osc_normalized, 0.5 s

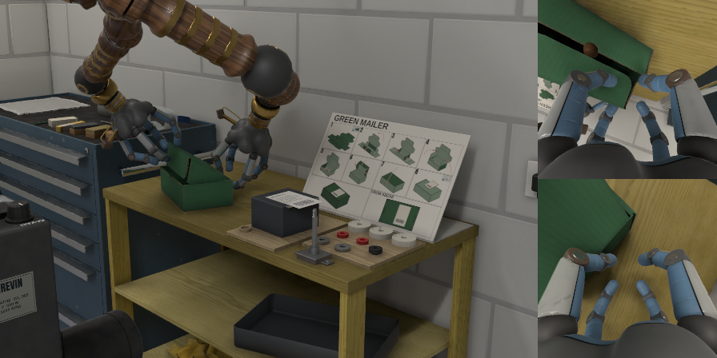R 749 -66 44, -1 47 -88, 85 -46 -26, 59, tips 0 -39 178, 40 0 179, 0 39 179, -39 0 179. L 620 74 120, 58 -33 -74, -47 61 -64, 60, tips 0 40 179, 39 1 179, 0 -40 179, -40 0 179. Base. Camera -746 -1324 573, 77 58 -27, 60 -80 0

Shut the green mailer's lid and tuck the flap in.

[0.000, 0.000, 0.000, 0.000, 0.000, 0.000, 0.37, 0.000, -0.008, 0.005, 0.000, 0.000, 0.000, 0.000, 0.000, 0.000, 0.000, 0.000, 0.000, -0.021, 0.017, -0.075, 0.008, -0.066, 0.049, 0.39, 0.000, 0.000, 0.000, 0.011, -0.001, 0.006, 0.000, 0.000, 0.000, 0.000, 0.000, 0.000, 0.000, 0.000, 0.000]
